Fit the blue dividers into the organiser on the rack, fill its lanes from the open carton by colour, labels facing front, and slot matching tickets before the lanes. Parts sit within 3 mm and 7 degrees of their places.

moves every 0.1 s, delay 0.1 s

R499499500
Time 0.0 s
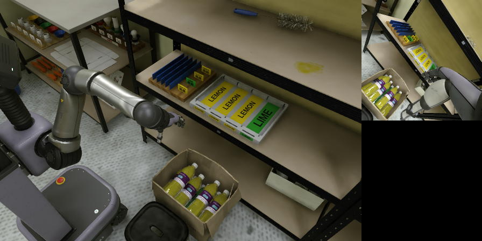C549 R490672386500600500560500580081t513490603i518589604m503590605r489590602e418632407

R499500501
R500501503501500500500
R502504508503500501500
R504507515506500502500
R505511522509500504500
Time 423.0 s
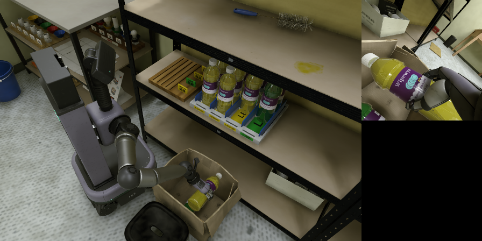C549 R530799399509598516577503436060t512506606i517578606m503580606r489581602e447724373

hold
hold
hold
hold
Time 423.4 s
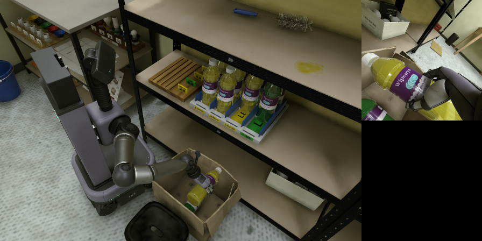C549 R530792400505598517577507436060t512506606i517578606m503580606r489581602e445722374

hold
R501506499
R503518497
R505535495
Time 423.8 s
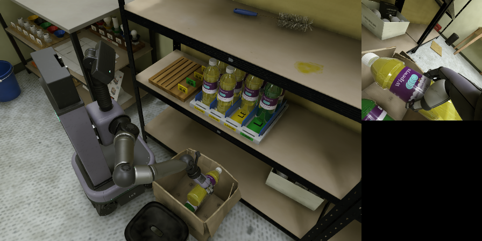C549 R530794399506598517577507436060t512506606i517578606m503580606r489581602e446723373

R506547494501500501500
R506556493
R506560493
R506561493
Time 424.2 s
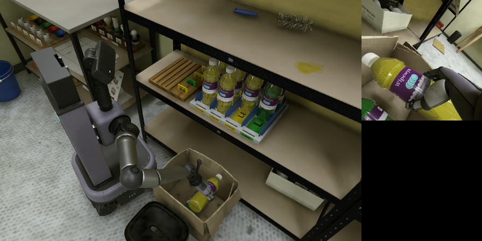C549 R532812397504598518577508437060t513506606i517578606m503580606r489581602e454728374

R506560493501500500500
R506559494
R505557494501500501500
R505556495t503526497i500482500m501495500
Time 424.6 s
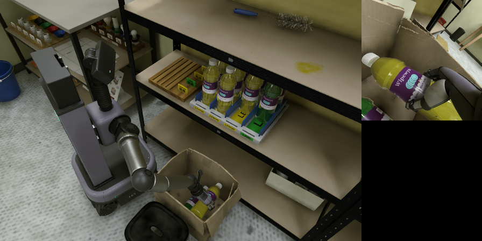C549 R534832395504598519577509437060t513506606i517578606m503580606r489581602e464736377

R504554496
R503553497
R502552497501500501500
R502552497
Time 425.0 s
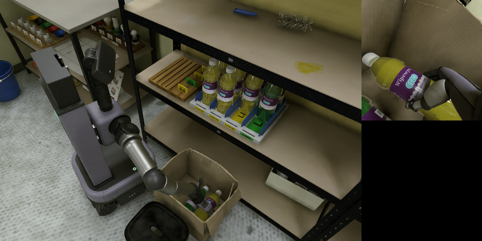C549 R535851394503598520577511437060t513506606i518578606m503580606r489581602e475745383

R502549497
R502538498
R501526499
R500517499
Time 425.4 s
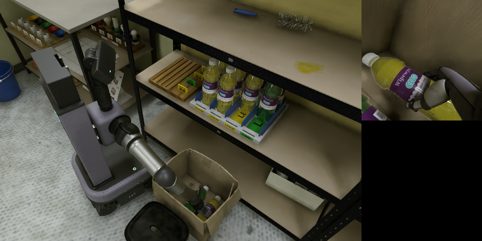C549 R536866394502598521577512437060t513506606i518578606m503580606r489581602e484754391

R499513500
R500510500
R500509500t501519499i500487501m500496500e500509504
Rt501506500i500495500m500499500r500499500
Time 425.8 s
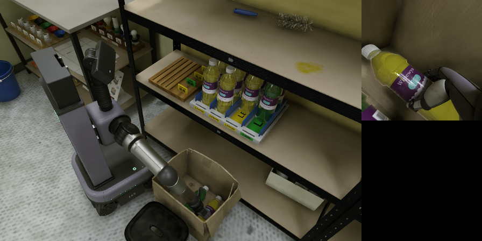C549 R536870394502598521577512437060t513506606i518578606m503580606r489581603e485757393

Rt500499500i500501500m500501500r500501500
Rt500498500i500502500m500502500r500503500
Rt500498500i500503500m500504500r500504500
Rt500497500i500503500m500505500r500505500
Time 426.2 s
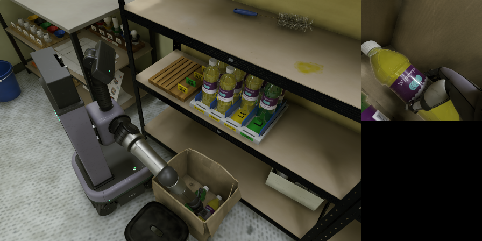C549 R536871393502598521577511437067t513502605i518581606m503583606r489583603e485758393

Rt500490499i500506499m500506500r500505500
Rt500488498
Ri500504499
Rt500496499r500501500
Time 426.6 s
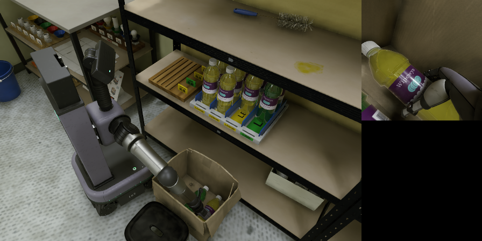C549 R536871393502598521577511437081t513491604i518587605m503588606r489588603e485758393

Rt500499500
hold
hold
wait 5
R501502501498498506500t500502501i500499501m500498500r500498500
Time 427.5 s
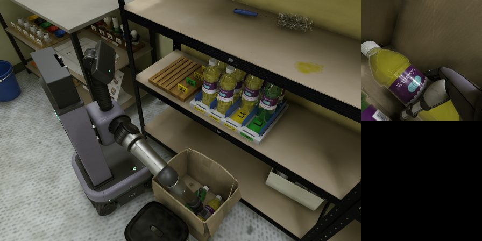C549 R536871393502598521577512437081t513490604i518588605m503588606r489589603e485758393

R501505501497497513500
R502507503497496518500
R502507503497496518500t500503501i500497501m500498500r500498500
R503505503498497513500t499511501i500501500m500490500r500490500
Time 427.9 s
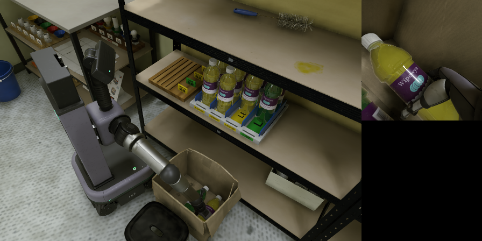C549 R536873394486597517576522439081t513492604i518586605m503586606r489587603e489759399

Rm500489499r500489500
Rt500497499m500489499r500489499
Rt501506502i500494502m500502500r501500500
Rt501521502i500488502m500501500r500502500
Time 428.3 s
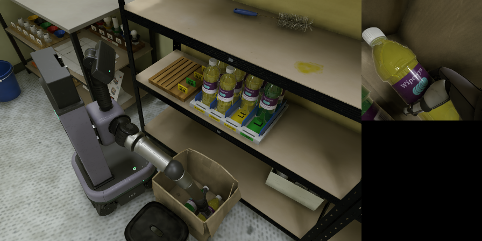C549 R536874394480597516576526440073t512495604i518586605m503576605r489577602e492759402

Rt502537500i499483503m500498501r500504500
Rt502534499m500495500r500498500
Rt502531498i499482502m500494500r500496500
R500491501t502528498m500494500
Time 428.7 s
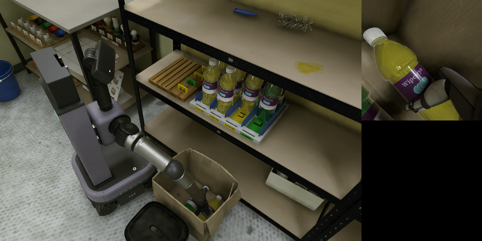C549 R536874394479597516575526440063t512504606i517582606m503577606r489579602e492759402

R500480501501500499500i500482501m500493499r500495500
R499464501504501497500
R497448501509502494500
R495434502512502492500i499487501r500496500
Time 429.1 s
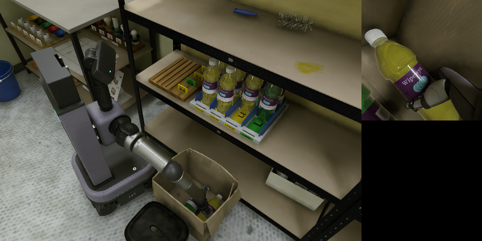C549 R536866394482596520576527440059t513506606i518578607m503577605r489578602e488753395

R494428504513502492500
R494426505510502494500e433481450
R494426505507501496500e438485462
R495425504504500498500e450489474
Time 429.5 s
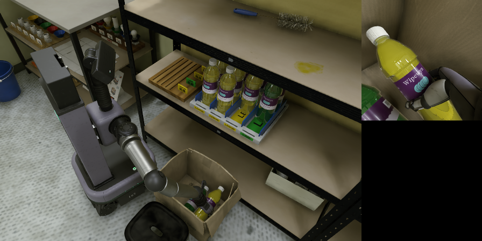C549 R534844396489594531576528441059t513506606i517579607m503577605r489578602e468745378

R495425504
R495425505501499501500
R495426505t500524498m500492500r501496500
R495426505
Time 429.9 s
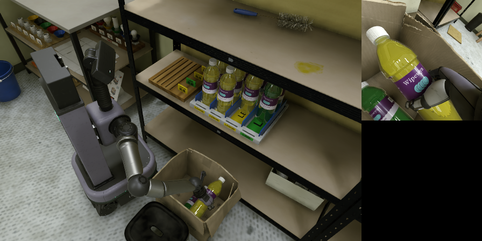C549 R533824397489594533576529442059t513506606i517579607m503577605r489578602e457742373

R495427505500499501500
R494427505499499501500
R495430505499499502500
R496446504
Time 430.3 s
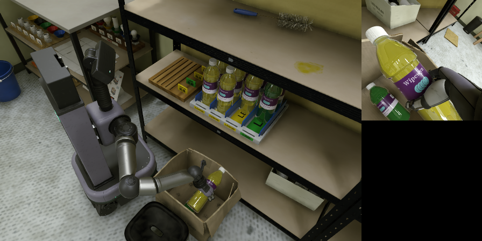C549 R531799399488594533576530443059t512506606i517579607m503577606r489578602e447740371

hold
hold
hold
R500497501
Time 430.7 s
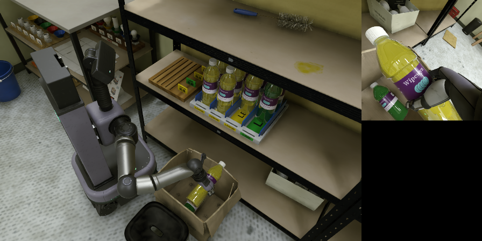C549 R530792400487594533576531443059t512506606i517579607m503577606r489578602e447740371

hold
R501492501501500499500
R502482502504499497500
R504466504508499494500
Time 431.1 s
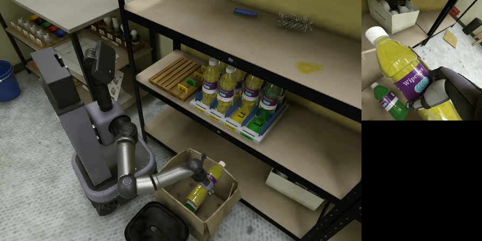C549 R530791400487593534577531444059t512506606i517579607m503577606r489578602e446740371

R506449507512498491500
R508436509515498489500
R509429509517498488500e496506499
R509427510518498487500i501487502r500495501e501504500
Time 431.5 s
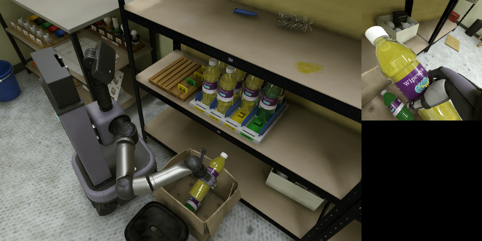C549 R533774403496588547581530450059t512506606i517579607m503577606r489579602e444742371

R509427512519497487500
R509427514519497487500
R510428517519497487500
R511430519519497487500
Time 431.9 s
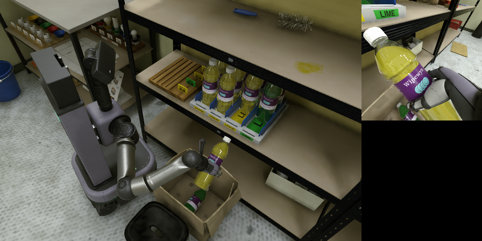C549 R537751408506576565586528458060t510506606i518580607m503577606r489579603e447744371

R512432523519497487500
R513434526519497487500t504523498i500484501r500495500e523498505
R514435530519497487500
R515437533518497487500
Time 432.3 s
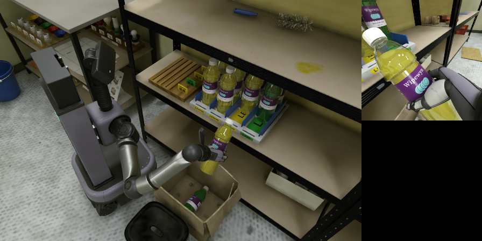C549 R541730416514559580591523467059t510506606i517578607m503577606r489578603e454744373

R516439536518496487500t505524498i500487501
R516441539518496487500
R517442540519496487500
R519444542519497487500t506523498r500495500
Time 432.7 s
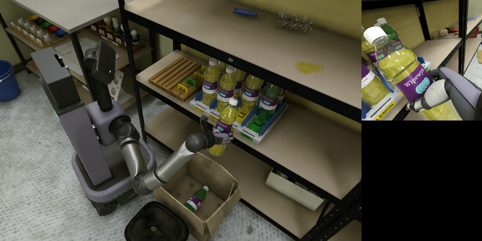C549 R547711428517539590596516475058t510507606i517578607m503577606r489578603e464742376

R521445543519497487500
R526451544519498486500
R533459544519498485500
R538471544517499487500
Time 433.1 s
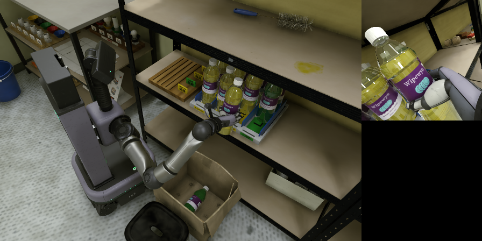C549 R555695442518517597598506481058t512506606i517578607m503577606r488578602e475739382

R539485543513500490500
R535500539508501494500
R527515530
R518522520
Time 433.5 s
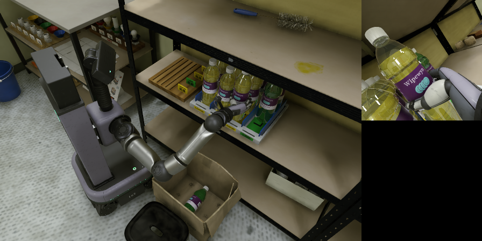C549 R566692454519504598598500481059t512506606i517578607m503577606r488578602e481737387

R511522512
R506515506500500499500
R502508503
hold
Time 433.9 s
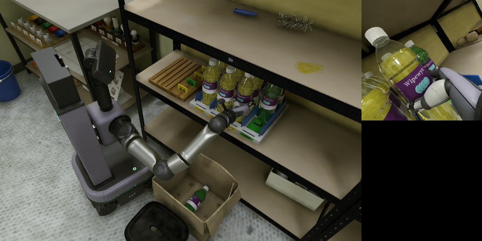C549 R571700458519503598598500481059t512506606i517578607m503577606r488578602e483738388

R499498501
hold
hold
hold
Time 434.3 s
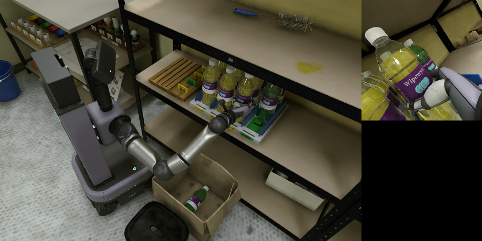C549 R571700458519503598598500481059t512506606i517578607m503577606r488578602e483738388

hold
R497496500
R497495501
hold
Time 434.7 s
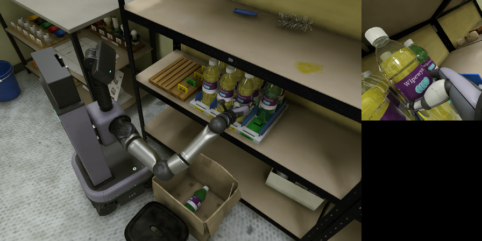C549 R571700458519503598598500481059t512506606i517578607m503577606r488578602e483738388

hold
hold
R499501502
R501505503501501500500
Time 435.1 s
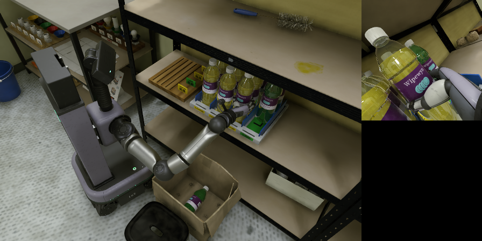C549 R571700458519503598598499481059t512506606i517578607m503577606r488578602e483738388

R501509504
R501510503
R500510502
R499509501t504518499i501491501m500495499
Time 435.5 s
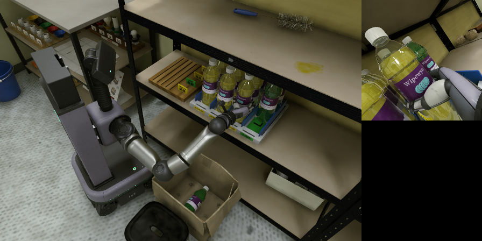C549 R571704459520502598598500480059t512506606i517578607m503577606r488578602e482738388

Rt501506500i500497500m500498500r500499500
Rt500499500i500501500m500501500r500501500
Rt500499500i500502500m500502500r500502500
Rt501498501i500503500m500503500r500503500
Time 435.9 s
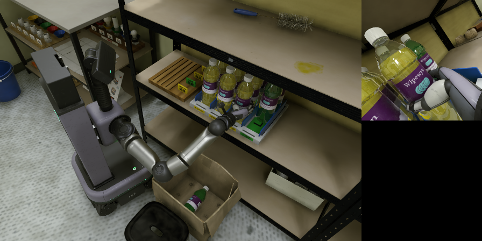C549 R571705459520502598598500480064t510503605i516581606m502578606r488579602e481739387

Rt501498501i500502500m500504500r500504500
Rt502494500i501503499m501508500r501507500
Rt503493499i502504499
Rt503492498i502504499
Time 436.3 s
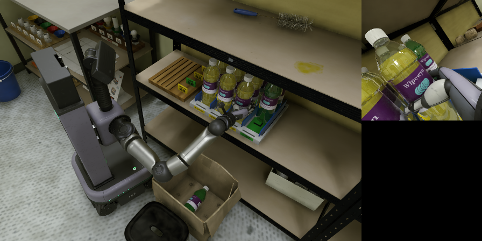C549 R571705459520502598598500480076t511497605i516586605m503584606r488585603e481739387

Rt503493498
Rt501498500i501503499
Rt499501500
Ri500499500
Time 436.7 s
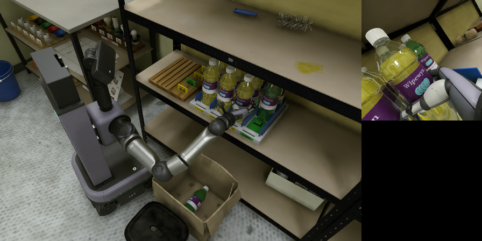C549 R571705459520502598598500480081t514490604i518590604m503587606r489587602e481739387

R501501500
Ri499497501
hold
Ri500498501
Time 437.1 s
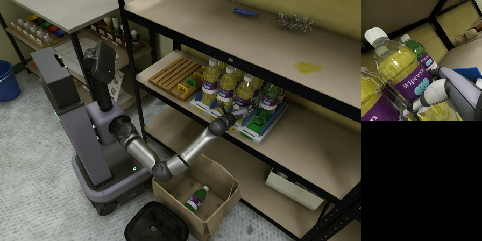C549 R571705459520502598598500480081t513492604i518588604m503587606r489587602e482739387

R500500501
hold
Rm500501500r501499500
R499500500t500506502i500497501m500499500r501495500
R499499497t500512503i499493502m500497500
R498499491t500516503i499491502m500495500
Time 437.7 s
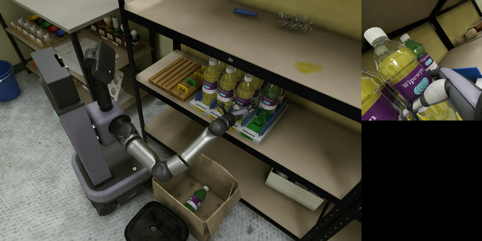C549 R571706459520502598598500480078t513495605i518586605m503586606r490583602e481739387

R496499481t500511502i499493502m500497500
R493499469500500501500t499505501i500495501r500498500
R487500457498500503500t498501500i500497501m500501500
R480505449495499505500t497499500i500497501r499500500e472504481
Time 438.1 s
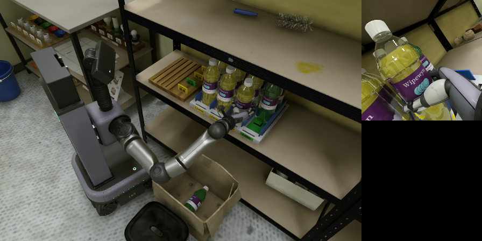C549 R570705451520503598598501480075t513496605i518584606m503583606r490581602e478739384

R471514447490498509500t499500500i500499500m500502500e466505479
R464524450486497512500e465505478
R460536457483496515500t501495499i500504499m500502500r500505500e463506479
R458544464481495517500e465505483
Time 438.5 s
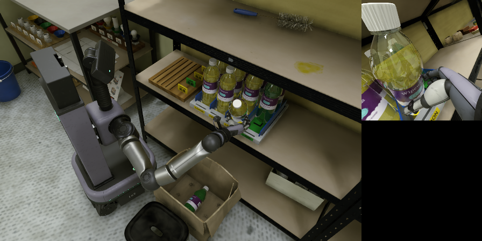C549 R560713435516518597598510482075t511496605i518581607m503585606r489583603e467741377

R458548470481495517500t501496499e465503485
R458551474480495517500t501497499e467501488
R460554477479495517500e467499489
R462557479479496516500t502498500
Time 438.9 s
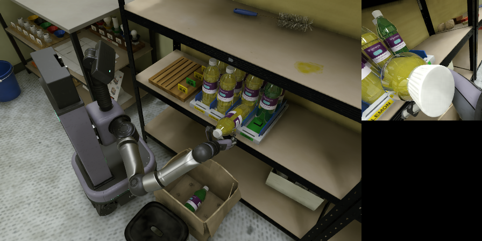C549 R546730425506540592596524483081t512492604i518586605m503586606r489587603e455742373

R464559481478498516500
R466561482477500515500
R469563484477501514500t501500500e471494495
R472565486477502513500t501500500e475489497
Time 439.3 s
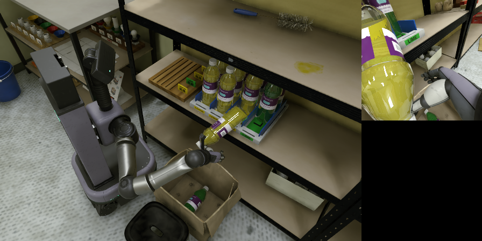C549 R535751419497561579591535477081t510493604i518586605m503586606r489587603e445741371

R474566488476504512500
R476568489476505511500t501500500
R478567493476505509500t499500500i501500500
R480569493475505509500
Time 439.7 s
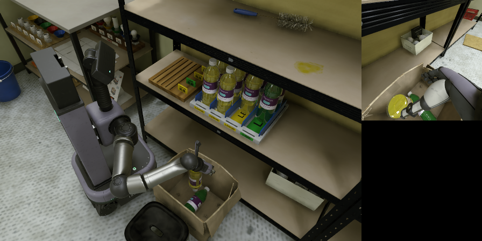C549 R528770415492576564585538465081t513492604i518586605m503586606r489587602e440738370

R482571494475506508500e507483502
R485572495475506507500
R488573497475506505500
R491573500475506504500
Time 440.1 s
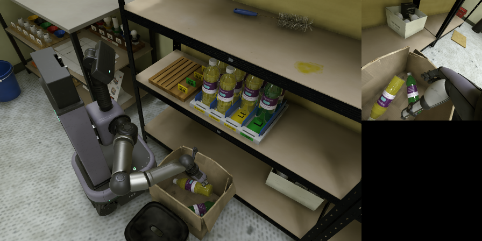C549 R522794412488590542579534449081t513492604i518585606m503586606r489587602e441734371

R494573502475506502500
R496574504475506500500
R498574504476505498500
R498574504478504495500
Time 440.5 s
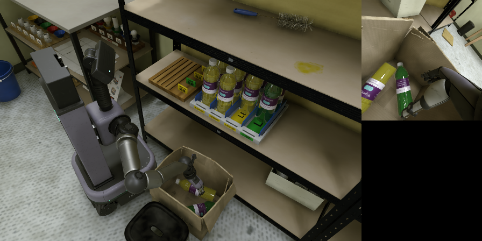C549 R520821412487598513574518435081t513492604i518585606m503586606r489587602e460736375

R496572504481502493500
R493570503485500490500
R489568501489498487500
R487564500492496486500
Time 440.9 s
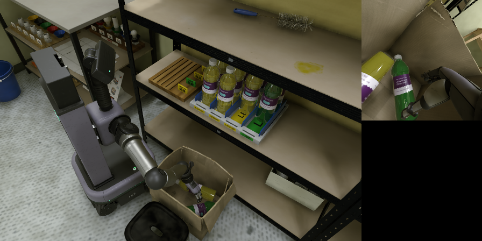C549 R519842412495600496573501432081t513492604i518585606m503586606r489587602e474743382

R488554500495495487500
R491540500497496490500
R494523500
R497510500
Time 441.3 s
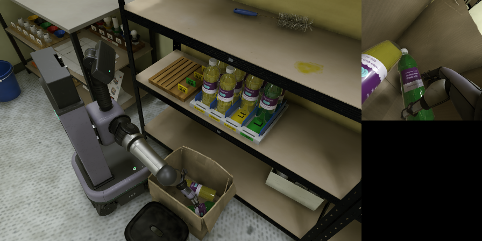C549 R515859411509599490576487436081t513492604i518585606m503586606r489587602e485755393

hold
hold
hold
hold
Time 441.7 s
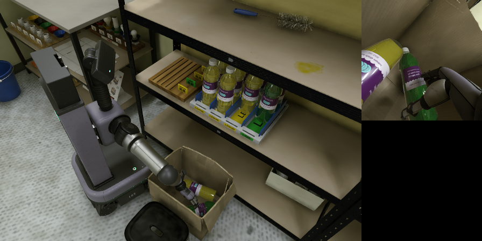C549 R515860411510599490576486436081t513492604i518585606m503586606r489587602e486756393

hold
R501498499
hold
hold
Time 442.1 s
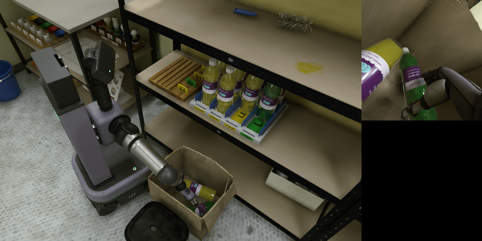C549 R515860411510599490576486436081t513492604i518585606m503586606r489587602e486755393

hold
R503500505501496499500
R505500510501492498500
R509500517501485496500
R512500522502481495500e499506501
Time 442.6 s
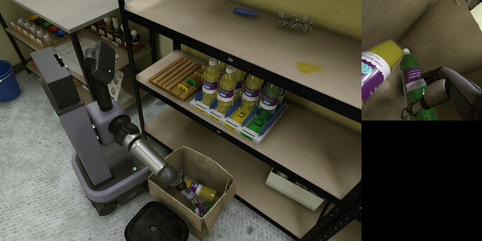C549 R516860413511599491579486440081t513492604i518585606m503586606r489587602e486756394

R514500524502477494500e499504500
R513500522502476494500
R512499519501475495500
R511498515501475497500
